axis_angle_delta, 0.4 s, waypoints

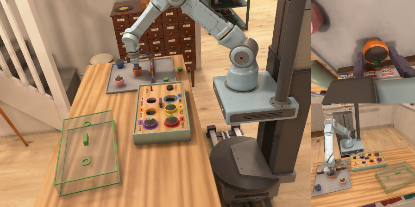R 592 -187 50, 0 -1 -100, -3 -100 1, 53. Base. Camera 433 1175 760, 5 -82 -57, -99 2 -11

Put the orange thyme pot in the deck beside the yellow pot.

position: 0.0 0.2 2.8; gripper: 4.9
base: 0.0 0.0 0.0
